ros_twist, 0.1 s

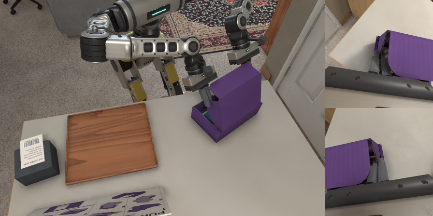R 533 -93 158, 61 0 -80, 2 -100 1, 2. L 535 119 157, 61 -1 -79, -3 -100 -1, 2. Base. Camera 858 -523 822, -49 35 -80, 59 80 -2

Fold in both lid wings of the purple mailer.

right_twist: {linear: {x: -0.054, y: 0.004, z: -0.064}, angular: {x: 0.00, y: -0.63, z: -0.08}}
right_gripper: {position: 0.000}
left_twist: {linear: {x: -0.040, y: 0.001, z: -0.054}, angular: {x: 0.01, y: -0.59, z: 0.07}}
left_gripper: {position: 0.000}
cmd_vel: {linear: {x: 0.000, y: 0.000}, angular: {z: 0.00}}
